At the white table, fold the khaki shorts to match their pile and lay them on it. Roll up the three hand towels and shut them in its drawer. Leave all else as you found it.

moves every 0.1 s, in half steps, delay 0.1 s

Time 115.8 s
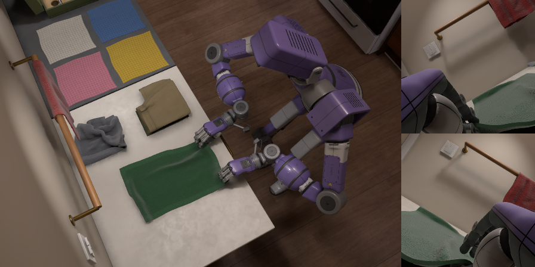C564 R503894427446574460434433466016t515530624i521559626m504563625r488562622e520868527 L523892392436574479566567534000t516464625i522449626m504451626r488453622e624866357

Rt500505500i500494500m500495500r500495500
Rt500505500i500496500m500495500r500495500
Rt500505500i500495500m500495500r500495500
Rt500505500i500494499m500495500r500495500
Rt500506500m500495500r500495500
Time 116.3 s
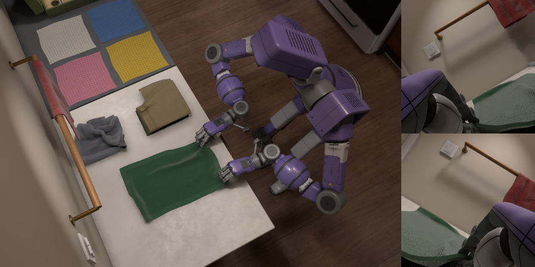C564 R503894427446574460434433466003t515535625i522552626m504555625r488554622e520868527 L523892392436574479566567534000t516464625i522449626m504451626r488453622e624866357

Rt500507499m500495500r500495500
Rt500503499i499497499m500495500r500495500
Rt500512496i498492497m500498499
Rt502528489i497483493m501494496
Rt505542479i497476488m501491494
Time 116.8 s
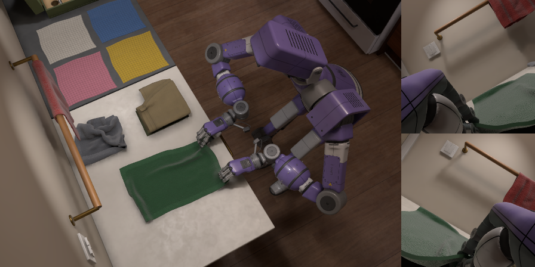C564 R503894427446574460434433466000t515536625i521550626m504550625r488547622e520868527 L523892392436574479566567534000t516464625i522449626m504451626r488453622e624866357

Rt506546474i496473485m501489493
R503502501t506544475i495474486
hold
R504502502
R504502502
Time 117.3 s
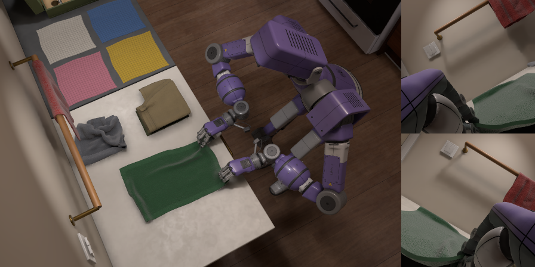C564 R504894427446574460434433465000t514539625i522550626m504551625r488547622e521869527 L523892392436574479566567534000t516464625i522449626m504451626r488453622e624866357

R504502502
R504502502
R504502502
hold
R503502501
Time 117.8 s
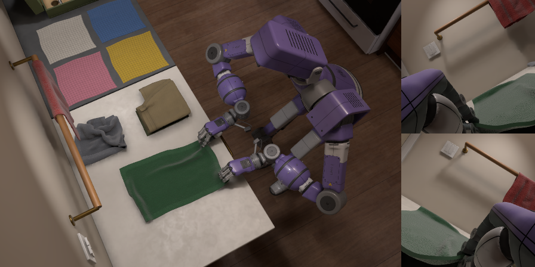C564 R504895428446574460434433465000t514539625i522550626m504551625r488547622e521869527 L523892392436574479566567534000t516464625i522449626m504451626r488453622e624866357

hold
hold
hold
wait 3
R497496499502500496500 L499498498501500494500
R496492501506500491500 L498496497505500489500
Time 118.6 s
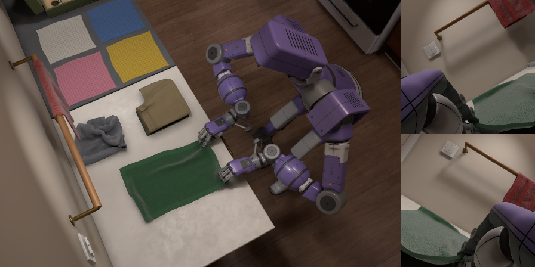C564 R504894428448576461433435465000t514539625i522550626m504551625r488547622e521869527 L523892391438576479568565535000t516465625i522449626m504451626r488453622e624865357

R493490500509500484500 L495492496507498486500
R492488498511502481500 L495492496509498482500
R491484497513502479500 L492492496510500479500e476478485
R491484497513500477500e477474487 L490492492510500476500
R489486495513500477500e477472487 L490492492511500473500
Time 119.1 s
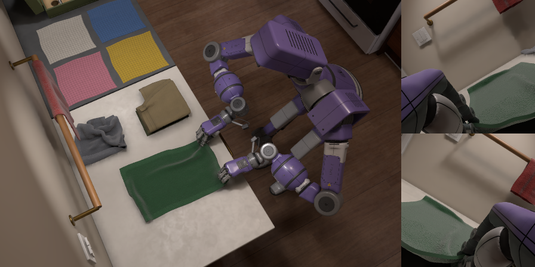C564 R503892428461587469423451460000t514539625i522550626m504551625r488547622e517864525 L522891390451586485577550540000t516465625i522450626m504451626r488453622e619861354

R488486496513500477500e478472486 L491492494514500474500
R488490496515500476500 L491494494512500475500
R487492494515500476500 L488494493512500475500
R486496493512500475500 L487496492512500475500
R486498493512500475500 L487498494514500474500
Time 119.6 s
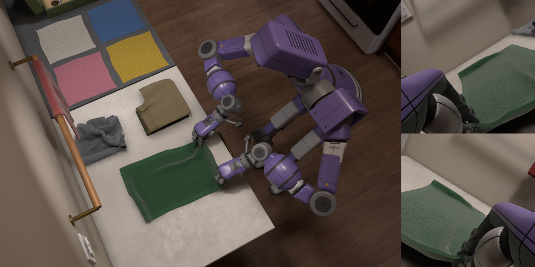C564 R500890427481596480415474455000t514539625i522550626m504551625r488547622e512858521 L520890389473596496586526544000t516465625i522450626m504452626r488453622e611855352

R486498493513500477500 L486498493513500477500
R486498493513500477500 L486500493513500477500
R486500493515502476500 L484500491512500475500
R484500491513502477500 L484500491512500475500
R483500490512500475500 L483500490512500475500
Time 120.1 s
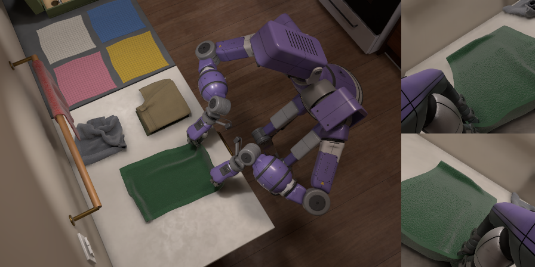C564 R497890425506600494411502454000t514540625i522550626m504551625r488547622e509854515 L517890387498600509589498546000t516465625i522450625m504452626r488453622e603852352

R482500491512500475500e488478475 L482500491513500477500
R482500491513500477500 L482500491513500477500
R480500492513500477500 L482500491512500475500
R482500491512500475500 L482500491512498475500i496526486
R482502491512500475500 L482500491513498477500
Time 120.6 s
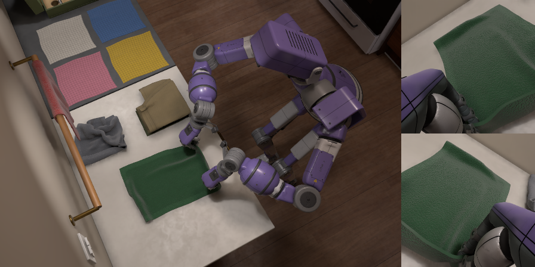C564 R493890423527596504414526455000t514540625i522550626m504551625r488547622e506850507 L513890385519596519586475545000t516465626i522451625m504452626r488453622e593849355

R482504491513500477500 L482504491513500477500
R482506491513500477500 L482506491512500475500t506453474
R481508489513500477500 L481508489512500475500
R479512490513500477500 L481512489513500477500e452484522
R481514489512500478500 L479516487512500478500
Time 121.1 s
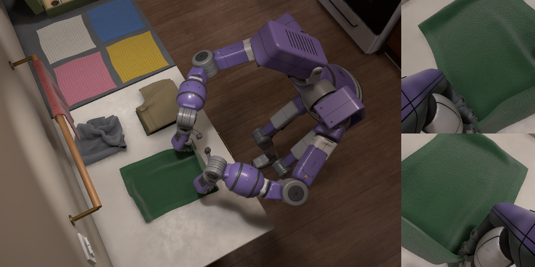C564 R489891421548587515423549460000t514540625i522550626m504551625r488547622e506847496 L509891383539587531577451540000t515466626i521451625m504452626r488453622e582846360

R481516489512500478500 L479516487512500478500
R482516491511500481500 L483516492510500479500
R483512492509500484500 L486514493508500483500
R489510495507500488500 L489510495507500488500
R493506497504500492500 L495506496504500492500
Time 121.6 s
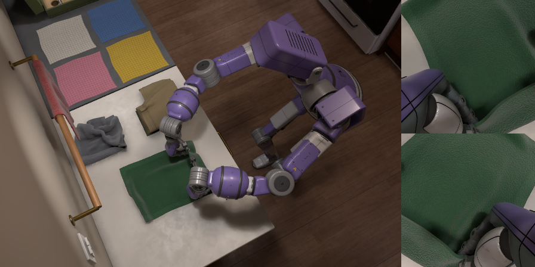C564 R485895419562575523433565465000t514540625i522550626m504551625r488547622e508844483 L505895381554575538567435535000t515466626i521452625m504453625r488453622e571844368

L496502498
hold
R500502500
hold
hold
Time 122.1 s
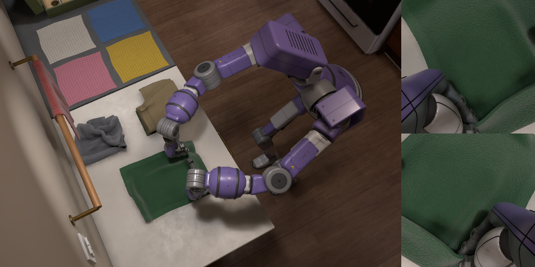C564 R485895419563574523434567465000t514540625i522550626m504551625r488547622e508844481 L505895381555574538566434535000t515466626i521452625m504453625r488453622e569843369

hold
hold
R499500498 L499500498
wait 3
R496498498t506537479i496478488m501491495r500503500 L497500499t505457478i497521489m501509494r499498500
R493496497t503515492i499496497m500505499r500508500 L493498497t502479491i499502497m500494498r499492500
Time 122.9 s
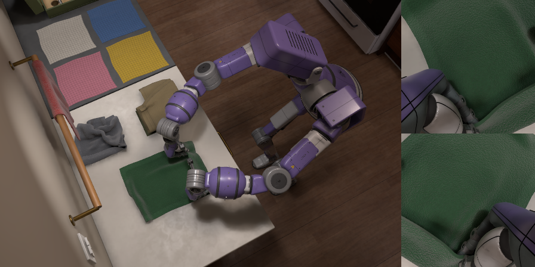C564 R484895418563574523434567465000t514540624i522550626m504551625r488548622e508843481 L504895381555574538566434535000t515466626i521452625m504453625r488452622e569843369

R492496496t501487499i500519501m500520501r499525501 L491496497t500507498i500480501m500474502r499472502
R492496496t501476500i500525499m500524501r499529501 L492496496t499520500i500476501m500474501r499471501
R492496496t502471502i498525499m500521501r500520499 L492496496t500524500i499478499m500479499r501480499
R493494497t500484501i498513499m500510500 L492496496t500515500i500486499m500491498
R493494497t500495500i499503500m500503500 L493494497t500504499i500494499m500497499
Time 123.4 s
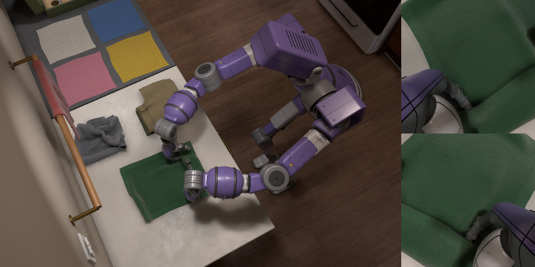C564 R482893417563574523434567465047t515516624i521578625m504578625r487577621e509842478 L502894379555574539566433534046t515484624i521424625m504423625r487423622e567841371

R493494497499500503500t500501500 L495494496498500501500
R495496496498500504500m500499500 L495494496498500504500t500499500
R496496498498500504500 L496494498498500504500
R497496499
hold
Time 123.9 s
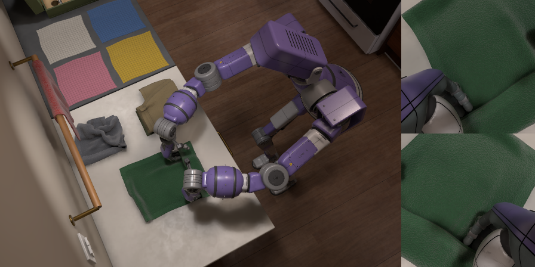C564 R481892417561576522432565464045t515517624i521577625m504577625r487577621e508841478 L501892379553576537568435535045t515483624i521423625m504423625r488422622e567841371

hold
hold
R503498501496500505500t500498500i500502500m500502500r500503500 L501496502497500507500t500503500i500497500m500497500r500497500
R504494502495500511500t500492500i500508500m500508500r500508500 L504492502495500511500t500509500i500492500m500492500r500492500
R506488506491502516500t500488500i500512500m500512500r500512500 L508488504491500516500t500512500i500489500m500488500r500488500
R511484505489500519500 L511486505489500519500
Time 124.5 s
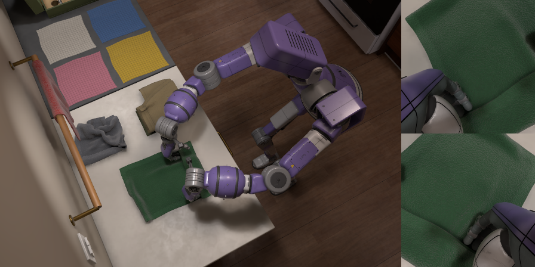C564 R481892417557580520429560463054t515512624i521582625m504582625r487582621e507843484 L501891379549580535571440537056t515489624i521418625m504418625r488417622e571842367

R512484507488500522500 L512486507488500522500
R513486506487500523500e490506553 L512486507488500525500
R512488507487500523500 L513488506488500525500
R513492508488500525500 L513492506488500525500
R514496507488500525500 L514494507488500525500e541504475
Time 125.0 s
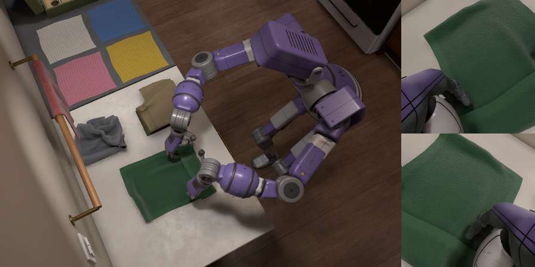C564 R484888418538592510418538457069t515505624i521589625m504589625r487589621e505845498 L504888380530592525582462543069t515496624i521411625m504411625r488410622e583845359

R514498507487500523500 L514498507487500523500
R513500508487500523500 L514500507487500523500
R513502508487500523500 L514500507488500525500
R514500507487500523500 L514500507488500525500
R517500508488500525500 L516500509488500525500
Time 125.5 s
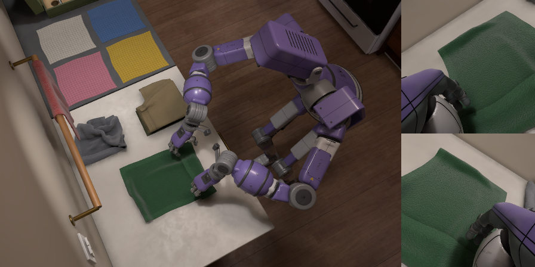C564 R487888420513599497412511454069t515505624i521589625m504589625r487589621e506849508 L507888382505599512588490546069t515496624i521411625m504410625r488410622e594848354

R514500507488500525500 L513500508488500525500
R514500507487500523500 L513500508488500522500
R512500507487500521500 L513502506489500519500
R509502506491500518500 L511502505491500518500
R508502504493500512500 L508502504494500513500
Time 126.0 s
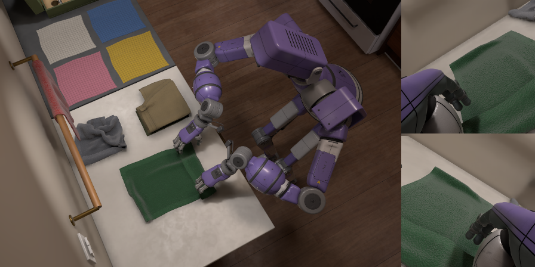C564 R489888421494599487412489454069t515505624i521589625m504589625r487589621e508853515 L509888383486599502588511546069t515496624i521411625m504410625r488410622e602851352

R507500503496500508500e501498509 L505500504496500508500
L503500501498500504500
L500500500
hold
hold
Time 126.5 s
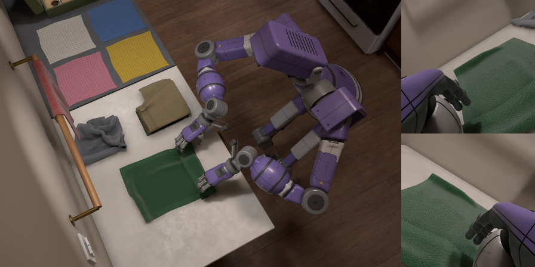C564 R490888422489598484413483454069t515505624i521589625m504589625r487589621e508853516 L510888384480598500587518546069t515496624i521411625m504410625r488410622e604852352

R494502499t500498500i500502500m500503500r500503500 L493502504501500497500t500501500i500498500m500499500r500499500
R490506499501500497500t500497500i500503500 L487506509502500496500t500503500i500496500m500497500r500497500
R486512500504500495500i500503500m500503500r500503500 L480512513502500496500
R484516498504500492500 L476516514503500493500
R486520497503500493500 L476520514504500492500
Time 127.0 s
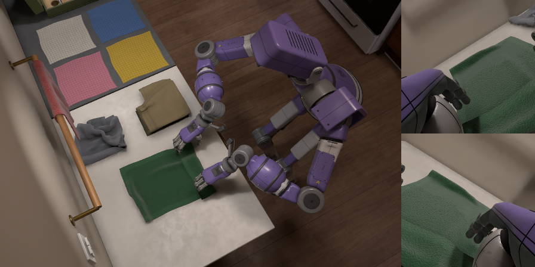C564 R488890421492599486412487454075t515502624i521592625m504592625r487593621e508853515 L506890386484599502588513546075t515498624i521408625m504408625r487407622e599854354

R487524499503500493500 L479524512504500492500e473502511
R491528501504500492500 L487526506503500493500
R497528499504500492500 L494528502503500493500
R499526498504500495500 L500526500504500495500
R499524498502500496500 L500526500502500496500
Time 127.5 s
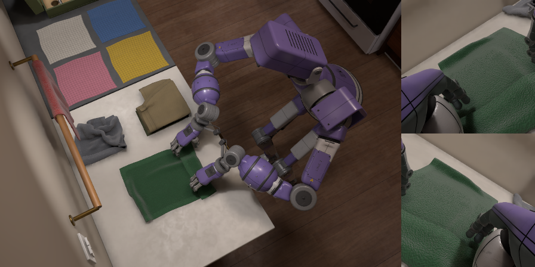C564 R486898421499599490412494454075t515502624i521592625m504592625r487593621e509855514 L503898388491599505588506546075t515498624i521408625m504408625r487407622e595855357

R500518500501500497500 L500520500501500497500
R500514500 L500514500
R500508500 L500506500502500499500
hold
hold
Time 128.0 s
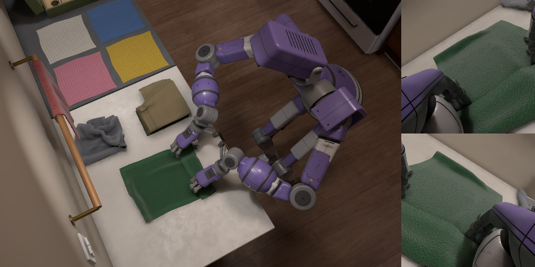C564 R486900421500600490411495454075t515502624i521592625m504592625r487593621e509856514 L503900388492600506589504546075t515498624i521408625m504408625r487407622e595856357

Rt500503500i500497500m500497500r500496500 Lt500496500i500505500m500503500r500502500
Rt500508500i500492500m500492500r500491500 Lt500490500i500511500m500509500r500508500
Rt500512500i500488500m500488500r500487500 Lt500487500i500514500m500512500r500511500
Rt500511500i500488500m500488500r500487500 Lt500487500i500513500m500512500r500512500
Rt500511500i500488500m500488500r500488500 Lt500489500i500512500m500512500r500512500
R500502500t500510500i500488500m500488500r500488500 Lt500490500i500512500m500512500r500512500
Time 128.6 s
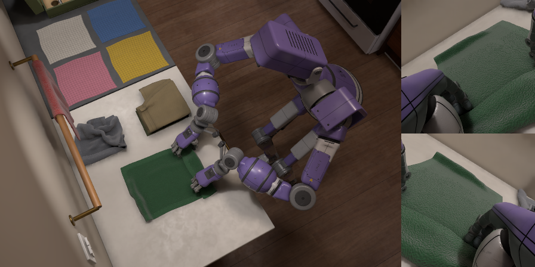C564 R486900421500599490411495454047t515515625i521577625m504578625r487576621e509856514 L503900388492600506589504546044t515483624i521425625m504423625r488421622e595856357

Rt500509500i500488500m500488500r500488500 L500502500t500491500i500511500m500511500r500512500
R500504500t500510500m500489500r500495500 L500504500t500491500i500504500m500510500r500511500
Rt500509500i500494500m500495500r500495500 Lt500492500i500504500m500505500r500506500
Rt500504500i500496500m500496500 L500504500t500497500m500504500r500504500
Ri500499500m500499500r500496500 Lt500501500i500499500m501500500r500503500
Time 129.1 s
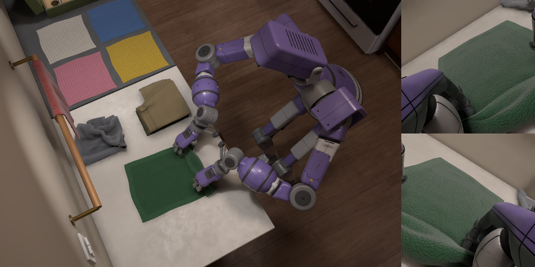C564 R486901421500599490412495454024t515527625i521565626m504566625r487565621e509856514 L503901388492600506589504546022t515472625i521435625m504434625r487435622e595856358

Rt501515495i500490497m500494498r500494500 Lt501485496i500507498m500505499r500505500
Rt502529489i499483494m501490497 Lt503470489i499515495m500509497
Rt503529488i499483494m501490497 Lt504465484i499520493m500511496
Rt502520492i499488496m500494498r500498500 Lt503477489i499515495r500503499
Rt501515495i500490497m500496499r500498500 Lt502486494i500511496m501506498
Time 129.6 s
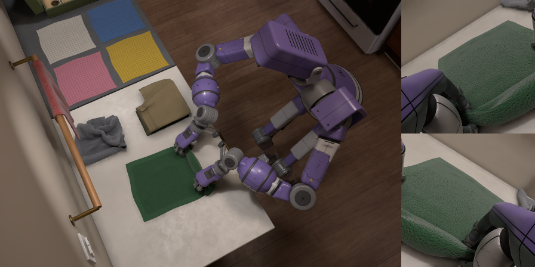C564 R486901421500599490412495454008t516536623i521559624m504560624r487559622e509856514 L503901388492600506589504546004t516459621i521440624m504439624r487441621e595856358

Rt500510497i500493498m500497500r500497500 Lt501492497i500508498m501505499r500503500
Rt500507498i500494499m500498500 Lt501496499i500506499m500504500r500503500
R500502500t500504499i499496499r500497500 Lt500499500i499504499m500503500
Rt499503500m500499500 Lt500500501i499503500r500502500
Rt499502500i500497500 Lt500501501i500502500m500502500r500502500
Rt499501500i500498500 Lt500502501i500501500
hold
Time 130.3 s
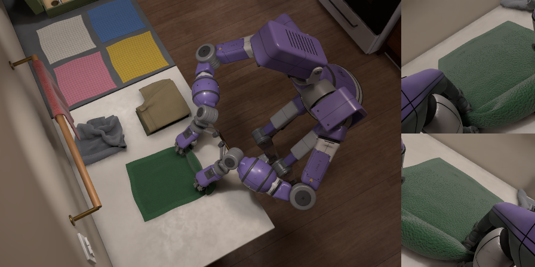C564 R486901421500599490411495454012t516532624i521560625m504560625r487555622e509856514 L503901388492600506589504546009t516465623i521441625m504441625r487445622e595856358

Rr501498500 Lr500501500
R500502500t499501500 L501502502t499501500
hold
Ri500499500
Lt500501500
Li500500501
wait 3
Li500500499
hold
hold
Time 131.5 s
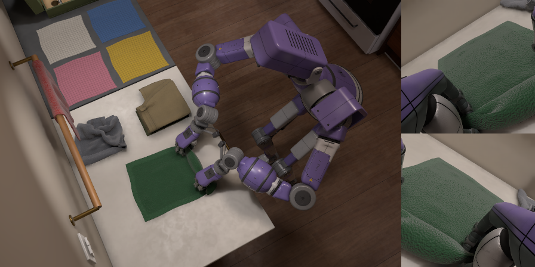C564 R486901421500599490411495454013t515531625i521560626m504560625r488554622e509856514 L503900388492600506589504546010t515467624i521441625m504441625r487445622e594856358

hold
R500500500504498495500 L502500499502502496500
R501498502505496489500 L502498499504504492500
R501494502507494486500 L502496499508506487500
R501492502508492483500 L501492502510508483500
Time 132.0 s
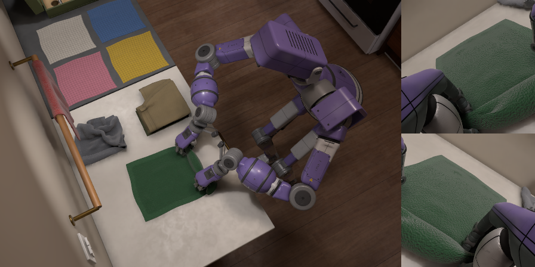C564 R487900422506600494413503451014t515531625i521560626m504559625r488554622e509855513 L504900388498600509590498544011t515467624i521441625m504441625r487445622e594855357

R500490500510492479500 L502492499511508481500
R500490500512492478500 L502492499512506478500
R502492499512494478500 L500494500512506478500
R500494500510494476500 L498494501512506478500
R497496499510496476500 L499496498512504478500
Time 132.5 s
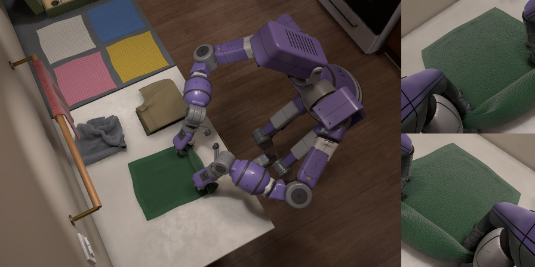C564 R488898422527596504419525447013t515531625i521560626m504559625r488554622e507851508 L505898389518596519590475537011t515467624i521441625m504441625r487445622e588851358

R497498499512498478500 L499496498512502478500
R496498498512500478500 L497498499512502478500
R498500497512500478500 L496500498513500477500
R496502498512500478500 L496502498512500478500
R497500499513500477500 L496502498512500478500
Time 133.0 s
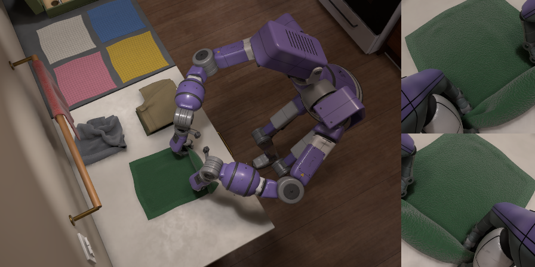C564 R488897422549586515428549451013t515531625i521560626m504559625r488554622e506848499 L505898389540586530582451531011t515467624i521441625m504441625r487445622e580849362

R497502499513500477500 L496500498512500478500
R496502498512500478500 L497502499512500478500
R496502498511500481500 L497502499511500481500
R499502498509500484500 L497502499509500484500
R500500500505500489500 L499500498504500488500
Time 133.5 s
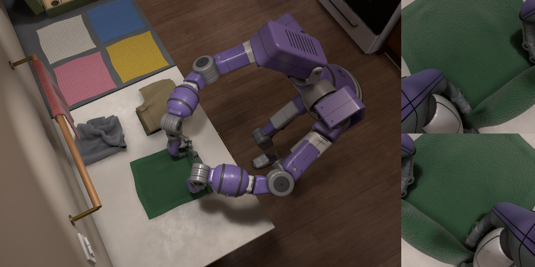C564 R488897422563575523438565456013t515531625i521560626m504559625r488554622e507846489 L505898389554575538572436526011t515467624i521441625m504441625r487445622e571847369

R500500500504500492500 L500500500503500491500
hold
hold
hold
hold
R493500497m500500501 L495500496i500499500m500499500
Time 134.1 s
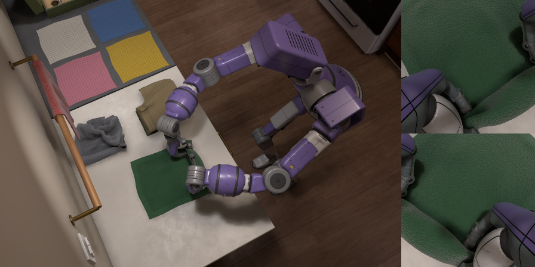C564 R488897422565572524441568457013t515532625i521560626m504559625r488554622e507846487 L505897389557572539569432525011t515467624i521441625m504441625r487445622e569846370

R488498493t500499500i500502500m500503501r499504500 L488500493t500503501i500496501m500496501r500496500
R487498492t500494500i500508500m500509501r500509500 L486498493t500508501i500491501m500491501r500488500
R488498493t500490500i500511500m500512500r500513500 L487498494t500511500i500489500m500488500r500483500
R487498494i500510500m500510500r501509499 L488498493i500491500m500489500
R486498493m500509500r500510500 L488500493m500490500
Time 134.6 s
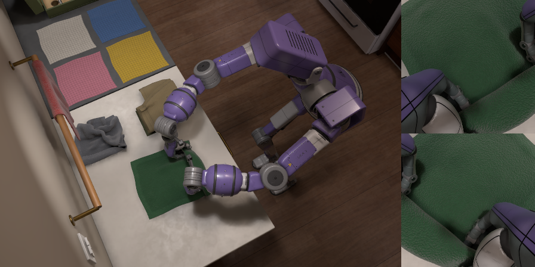C564 R484897421565572524441568457031t515523625i521570626m504568625r488566622e508844483 L502897387557572539569432525030t515477624i521430625m504433625r487430622e566844373

R487500492m500507500r500507500 L486502493t500502500m500491500r500497500
R486500493m500507500 L486502493m500492501r500498500
R486500493 L487502492m500492502r500498500
R486500493 L487502492
R486502493m499504501 L487502492
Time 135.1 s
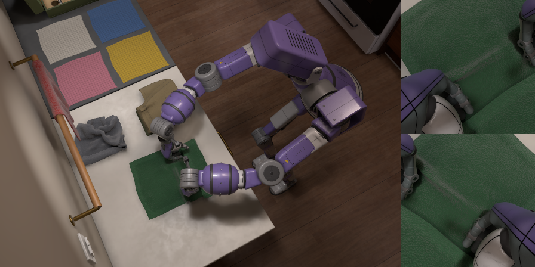C564 R481896419565572524441568457036t515521625i521573626m504573624r488573622e509841477 L498896385557573539569432525035t515479624i521428626m504428625r487427622e562841377

R487502494 L487502494m499494501r500501500
R492500496 L492502496r500501500
Rm499504502
Lm500495501
Rm500502501
R497502499t500498500i500502500m500504501r500502500 L499502498t500503500i500497500m500492501r500497500
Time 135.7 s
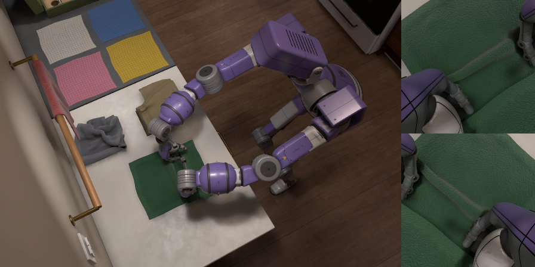C564 R479896418565572524440568457037t515521625i521573626m503574626r488573622e510839474 L497896384557573539570433525036t515479624i521428626m504427625r487427622e560840379

R497496499498502504500t500492500i500508500m500511500r500508500 L499496498498498504500t500509500i500491500m500486500r500491500
R497488499497502509500t500487500i500513500m500518499r500513500 L497490499494496509500t500514500i500486500m500478499r500486500
R497480499496504515500t501488500i500511500m501519499r500512500e483500547 L499482498489496512500m500480499
R499476498495504521500m501514498 L499478498487496516500m500485498e531498460
R500476500491504523500m501504499 L500478500487496521500m500493499
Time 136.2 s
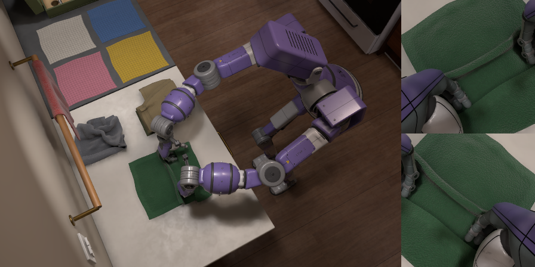C564 R478892417555581520431557456068t515508625i521586626m504595624r488587622e507840482 L496892384547582534576443533069t515492624i521414626m504402624r487413622e566841372

R503480501490504524500m500495500 L501480502488496522500m500506501
R504484502488502525500m500492501 L504484502487498523500m500511501
R505490504488500525500 L507488503487500523500m500510501
R508494504487500523500 L508492504488500525500
R509494503487500523500 L511494505488500525500
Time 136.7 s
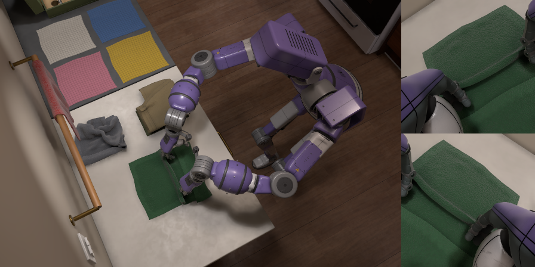C564 R479889417537592510420537453065t515507625i521586626m504587625r488587622e504842496 L496889384529593525585464539065t515493624i521413626m504413625r487413622e576843363

R511494505487500523500 L511494505487500523500
R512494507485500524500 L512494507487500523500
R512494507485500524500 L513496508488500525500
R514496507488500525500 L514496507488500525500
R514498507488500525500e503506537 L514498507488500525500e535508481
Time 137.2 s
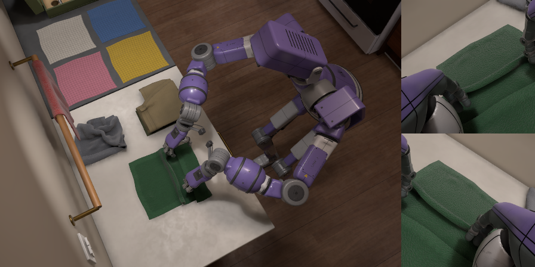C564 R481888419514599498414511450065t515507625i521586626m504587625r488587622e505845507 L498888385506599513590489542065t515493624i521413626m504413625r487413622e586846357

R513500508487500523500 L513498506488500525500
R512500507487500523500 L512500507487500523500
R513500506486500526500 L513502508485500524500
R513502506486500526500 L513502508486500526500
R513502508488500525500 L513502506488500525500
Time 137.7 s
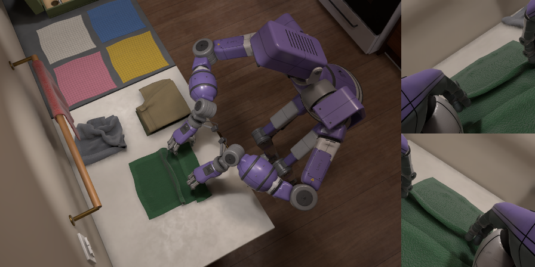C564 R483887420491598485415484450065t515507625i521586626m504587625r488587622e506849515 L501888387482598500590516541065t515493624i521413626m504413625r487413622e595850354

R513504508487500523500 L513504506487500523500
R512504507487500523500 L512504507487500523500
R511504505490500521500 L512504507490500521500
R511504505492500517500 L511504505491500518500
R508504504493500512500 L507504503493500512500
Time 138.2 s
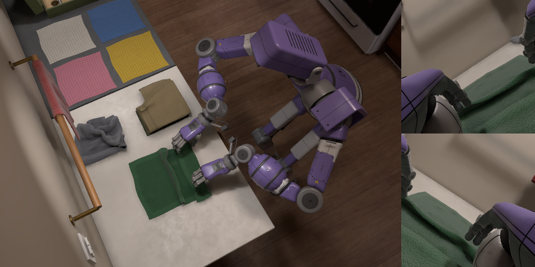C564 R486888421471593475420463453065t515507625i521586626m504587625r488587622e510855521 L504888388463592490584538538065t515493624i521413626m504413625r487413622e602856354

R504502502496500508500 L504502502496500508500
L501502502
R500500500498500501500 Le501494497
hold
L500500500
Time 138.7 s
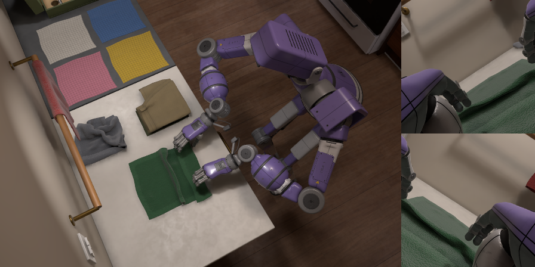C564 R486888421468591473422458454065t515507625i521586626m504587625r488587622e511856522 L504888388459591488583542538065t515493624i521413626m504413625r487413622e603856354

L500500500500500500500
L500500500
R500500500502500499500t500505500i500497500m500494500r500495500 L500500500502500499500t500494500i500505500m500506500r500505500
R499500498504500495500t500510500i500491500m500489500r500489500 L497500499504500495500t500488500i500510500m500511500r500511500
R495500496507502488500t500511500i500490500m500489500r500489500 L495500496507498488500i500511500m500511500r500511500
R492500496508502483500t499504500i500495500m500495500r500495500e487482485 L492500496509498484500t500495500i500502500m500501500r500505500
